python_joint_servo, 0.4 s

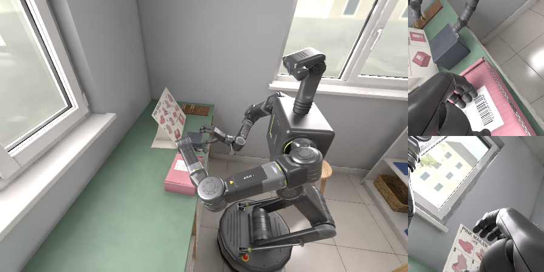R joints 24 50 -75 125 -76 -79 101, 429 -177 912, 93 -6 -36, 36 0 93, 63, tips 15 8 125, 21 86 126, 4 85 125, -13 86 121, -28 89 109. L joints 74 20 -82 83 86 -64 -33, 471 -12 830, 1 16 -99, 1 99 16, 55, tips 14 -14 124, 19 -85 123, 4 -84 124, -12 -79 122, -28 -80 109. Torso joints 275. Base. Camera 320 717 1611, 9 -79 -61, -99 -14 3
right.servo_j([0.422, 0.868, -1.301, 2.175, -1.318, -1.372, 1.755])
right.gripper.move(0.063)
right.move_thumb(0.015, 0.008, 0.125)
right.move_index(0.021, 0.086, 0.126)
right.move_middle(0.004, 0.085, 0.125)
right.move_ring(-0.013, 0.086, 0.121)
right.move_little(-0.028, 0.089, 0.109)
left.servo_j([1.293, 0.354, -1.440, 1.445, 1.506, -1.117, -0.569])
left.gripper.move(0.055)
left.move_thumb(0.014, -0.014, 0.124)
left.move_index(0.019, -0.085, 0.123)
left.move_middle(0.004, -0.084, 0.124)
left.move_ring(-0.012, -0.079, 0.122)
left.move_little(-0.028, -0.080, 0.109)
torso.move(0.275)
base.move(0.000, 0.000, 0.000)

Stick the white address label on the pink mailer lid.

right.servo_j([0.423, 0.866, -1.300, 2.175, -1.319, -1.376, 1.752])
right.move_little(-0.028, 0.089, 0.110)
left.servo_j([1.312, 0.406, -1.434, 1.581, 1.490, -1.151, -0.470])
left.gripper.move(0.053)
left.move_thumb(0.015, -0.015, 0.125)
left.move_index(0.020, -0.084, 0.126)
left.move_middle(0.004, -0.081, 0.126)
